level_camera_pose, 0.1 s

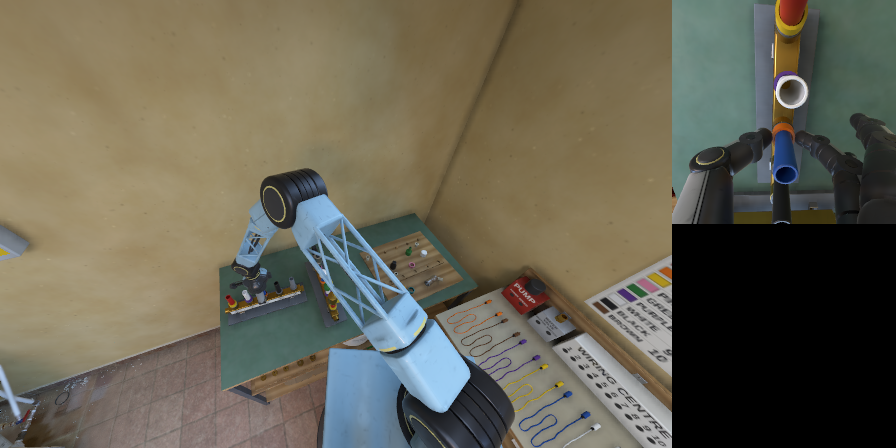R -341 986 480, -2 100 4, -32 -4 95, 29, tips 0 -28 176, 30 94 176, 0 25 178, -30 95 176. Base. Head 3 47. Camera 1102, 0 73 68, 100 0 0
R415746370498600504468496595029t500500500i500500500m500500500r500500500 B500500500 E500500

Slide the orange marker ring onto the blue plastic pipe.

hold
